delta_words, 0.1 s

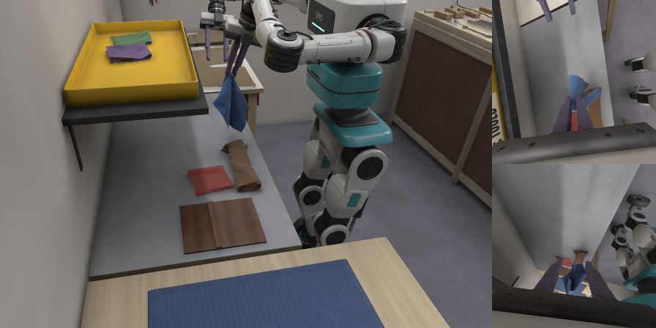R -105 498 1462, 2 77 -64, 97 14 20, 55. L -44 471 1236, -33 94 8, 93 31 20, 12. Base. Camera 756, 1 56 83, 100 -1 0

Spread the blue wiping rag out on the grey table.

R right 13 up 29 near 23 tipaway 0 L right 0 tipaway 0 close 5 B500500500
